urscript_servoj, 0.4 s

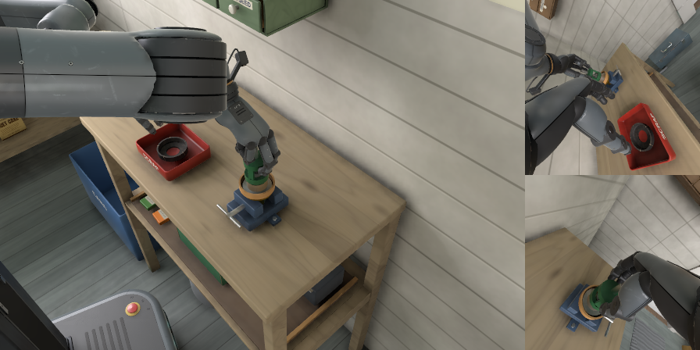R joints 77 36 -103 103 62 -93 161, 519 -104 154, 0 1 -100, 33 -94 -1, 43, tips 17 16 124, 26 76 124, 6 76 125, -14 43 57. L joints -16 53 -20 135 -139 51 147, 343 121 169, 30 14 -94, -41 91 1, 86, tips 17 5 124, 28 -98 125, 6 -98 124, -13 -40 66. Torso joints 805. Base. Camera 283 -704 788, 26 63 -73, 90 -42 -4
servoj([1.3518, 0.6366, -1.8043, 1.8052, 1.0742, -1.6292, 2.8116]) # right
rq_move(140) # right
set_thumb([0.017, 0.016, 0.124]) # right
set_index([0.026, 0.076, 0.124]) # right
set_middle([0.006, 0.076, 0.125]) # right
set_ring([-0.014, 0.043, 0.057]) # right
servoj([-0.2806, 0.9286, -0.3486, 2.3485, -2.4216, 0.8945, 2.5728]) # left
rq_move(26) # left
set_thumb([0.017, 0.005, 0.124]) # left
set_index([0.028, -0.098, 0.125]) # left
set_middle([0.006, -0.098, 0.124]) # left
set_ring([-0.013, -0.040, 0.066]) # left
set_torso([0.805])
set_base([0.000, 0.000, 0.0000])

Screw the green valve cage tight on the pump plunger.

servoj([1.3459, 0.5676, -1.7546, 1.6798, 1.2542, -1.6994, 2.9850]) # right
rq_move(181) # right
set_thumb([0.017, 0.028, 0.122]) # right
set_index([0.026, 0.070, 0.124]) # right
set_middle([0.006, 0.071, 0.124]) # right
set_ring([-0.013, 0.042, 0.057]) # right
servoj([-0.2820, 0.9271, -0.3532, 2.3437, -2.4253, 0.8887, 2.5706]) # left
rq_move(24) # left
set_index([0.029, -0.098, 0.125]) # left
set_middle([0.006, -0.099, 0.124]) # left
set_ring([-0.013, -0.040, 0.067]) # left
set_torso([0.807])
set_base([0.000, 0.000, -0.0001])
